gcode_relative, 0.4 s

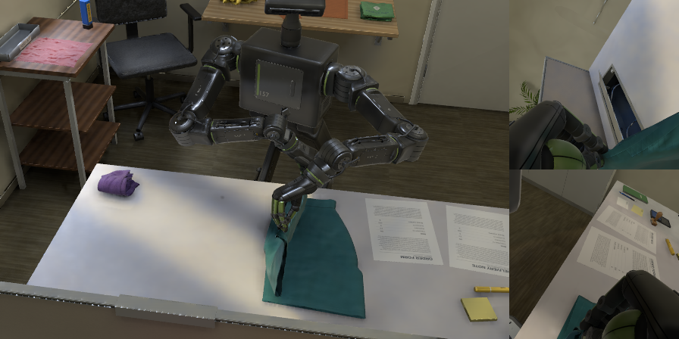R 205 159 871, -21 -6 -98, -26 97 0, 0, tips 13 39 125, 21 48 125, 3 51 126, -13 47 122, -28 49 109. L 618 246 1003, 42 12 -90, -42 90 -7, 0, tips 14 -47 123, 23 -56 127, 4 -45 124, -13 -47 122, -28 -49 109. Base. Camera 1703 622 2027, -74 -32 -60, -42 91 4

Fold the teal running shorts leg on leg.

T1 G91 G1 X0.0 Y0.0 Z0.0 A0.0 B0.0 C0.0 S0.3
T2 G91 G1 X0.1 Y-0.3 Z1.4
